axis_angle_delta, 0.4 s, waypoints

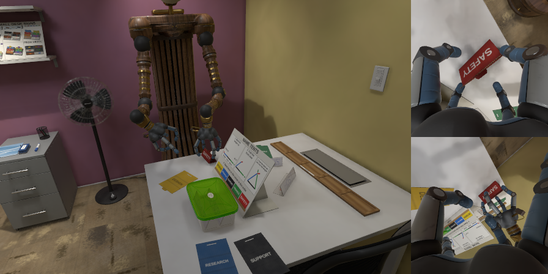R 683 -193 155, 2 66 -75, -6 75 65, 46, tips 0 -33 163, 146 0 158, 0 33 163, -145 0 159. L 679 33 54, 0 0 -100, -99 -10 0, 126, tips 0 73 179, 67 0 179, 0 -73 179, -67 0 179. Base. Camera 2021 -381 814, -87 26 -42, 31 95 -5

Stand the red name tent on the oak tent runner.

right rotation: -0.94 0.34 0.00 0.1; thumb: 0.0 0.0 0.0; index: 0.0 0.0 0.0; middle: 0.1 0.0 0.0; ring: -0.3 0.0 -0.2
left gripper: 11.1; thumb: 0.0 -0.2 0.0; index: 0.2 0.0 0.0; middle: 0.0 0.2 0.0; ring: -0.2 0.0 0.0
base: 0.0 0.0 0.0
